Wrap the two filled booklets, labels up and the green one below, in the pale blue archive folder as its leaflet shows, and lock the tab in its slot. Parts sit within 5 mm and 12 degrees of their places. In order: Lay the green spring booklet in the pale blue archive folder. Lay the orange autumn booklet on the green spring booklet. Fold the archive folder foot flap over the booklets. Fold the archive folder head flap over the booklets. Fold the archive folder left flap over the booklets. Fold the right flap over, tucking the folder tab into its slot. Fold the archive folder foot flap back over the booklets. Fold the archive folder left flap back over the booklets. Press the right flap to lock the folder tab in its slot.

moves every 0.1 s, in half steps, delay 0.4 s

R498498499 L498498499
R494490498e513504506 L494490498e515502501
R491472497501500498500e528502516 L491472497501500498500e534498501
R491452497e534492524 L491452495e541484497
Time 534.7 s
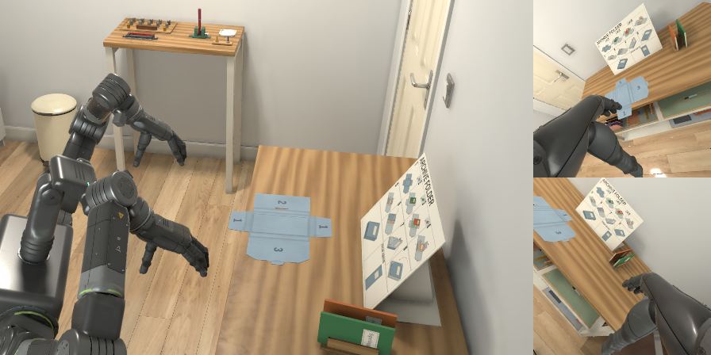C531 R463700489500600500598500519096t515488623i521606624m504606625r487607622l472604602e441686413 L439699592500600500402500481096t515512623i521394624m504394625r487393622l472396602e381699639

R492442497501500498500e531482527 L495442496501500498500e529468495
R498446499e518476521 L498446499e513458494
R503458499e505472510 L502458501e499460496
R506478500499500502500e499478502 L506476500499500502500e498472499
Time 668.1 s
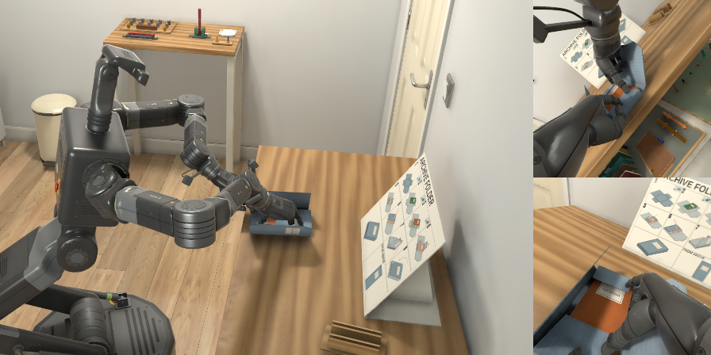C531 R523763617505594534600496498074t516486622i515607623m506544574r490540566l479539560e468702529 L489766636526597500410524536000t533422595i528390622m505460564r490462559l478462555e442725725

L518522584471496511500
Rt498505501 L534524558478498510500
Rt498505502 L541520530485500506500
Rt498506502 L535510503493500502500
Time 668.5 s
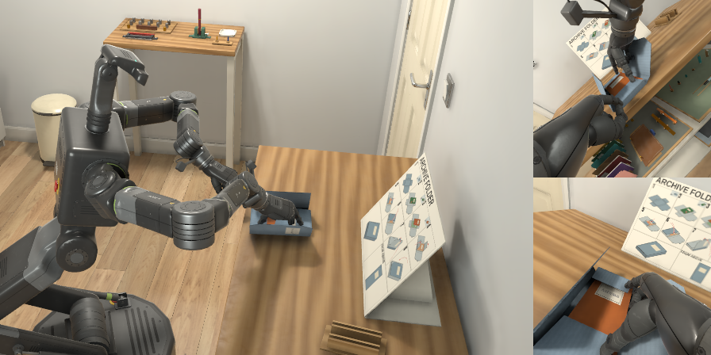C531 R523763617507594534600494498075t516485622i515606624m506544574r490540566l479539560e468702529 L482766647519597488407522530000t533422595i528390622m505460564r490462559l478462555e434728736

L525504487
Rt497506501 L513498481
Rt497504500 L505496485
Rt496502500 L498492487503498497500
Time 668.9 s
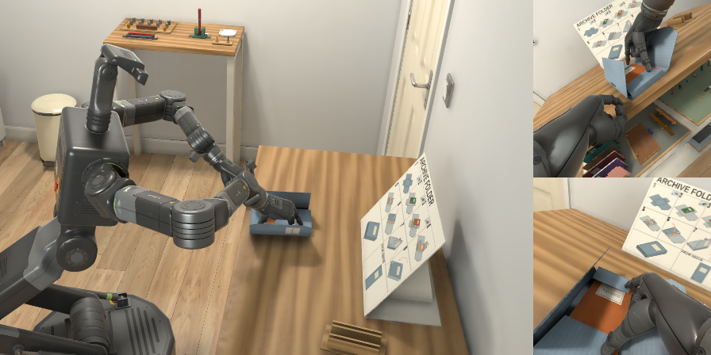C531 R523763618506594534600494498074t516486622i515606624m506544574r490540566l479539560e468702529 L488770657514596475406520526000t533422595i528390622m505460564r490462559l478462555e423732747

Rt496499499 L498492487508498496500
Rt496497499 L497492484509498497500
L497494482509498497500i501499499
L497494484509498497500
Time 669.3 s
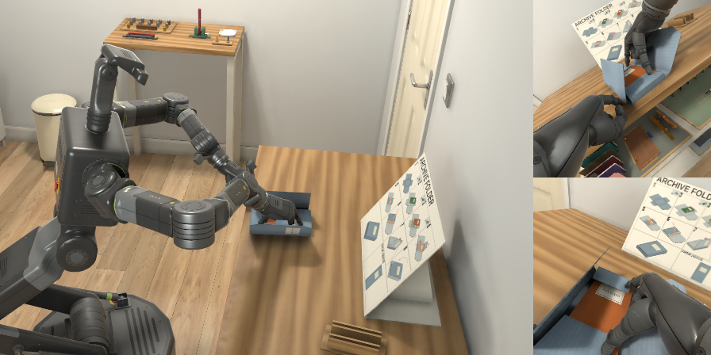C531 R523763618507594534600494498073t516487621i515606624m506544574r490540566l479539560e468702529 L491770653514596475406521526000t533422595i528390622m505460564r490462559l478462555e426733743

Rt496499500i501500500 L494494487509498497500
L489490496509500499500e511482491
Rt495501500 L485484501507500498500e504478499
L485480501507500498500i502499500
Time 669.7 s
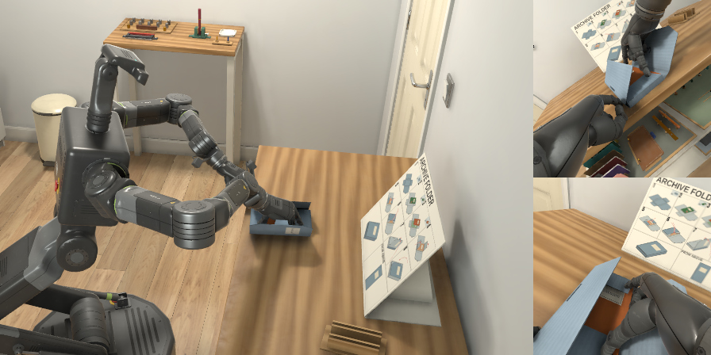C531 R523763618507594534600493498075t516484620i515606624m506544574r490540566l479539560e468702529 L491770651517597481406521525000t533422595i528391622m505460564r490462559l478462555e429733741

L489482496509498499500i502499500
Ri499500500 L492486491509498497500
L496490488509498497500
L496496486509500499500i501501500
